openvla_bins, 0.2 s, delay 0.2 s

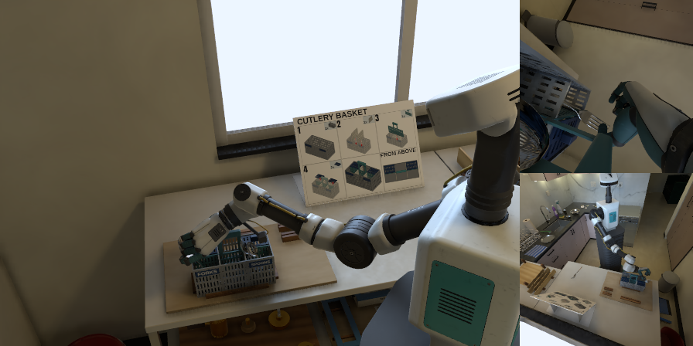R -199 206 1446, -77 30 56, -33 56 -76, 30, tips 16 16 107, 16 78 108, 6 44 74, -10 40 66, -21 39 59. Base. Camera 1129, -7 -82 -56

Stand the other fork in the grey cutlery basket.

139 105 125 124 131 128 78 128 128 128 128 128 128 128 128 128 128 128 128 128 128 128 128 128 128
